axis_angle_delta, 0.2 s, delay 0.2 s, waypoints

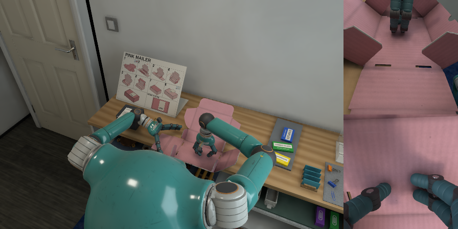R 477 -31 838, 7 0 -100, 0 100 0, 25, tips 0 -21 143, 12 20 144, -12 23 145. L 475 143 855, -3 -91 -41, -100 4 0, 126, tips 0 101 126, 12 -101 130, -12 -101 129. Base. Camera -424 -283 1890, 68 33 -65, 42 -91 -1

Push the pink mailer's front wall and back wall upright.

right position: -0.1 -0.3 -1.2; rotation: -0.81 0.59 -0.05 0.6; gripper: 3.5; thumb: 0.0 -0.5 0.3; index: 0.0 0.6 0.2; middle: 0.0 0.3 0.1
left position: 1.7 -0.1 -0.5; rotation: 0.15 -0.13 -0.98 3.9; gripper: 12.6; thumb: 0.0 -0.6 0.5; index: 0.0 0.7 0.4; middle: 0.0 0.7 0.4
base: 0.0 0.0 0.0
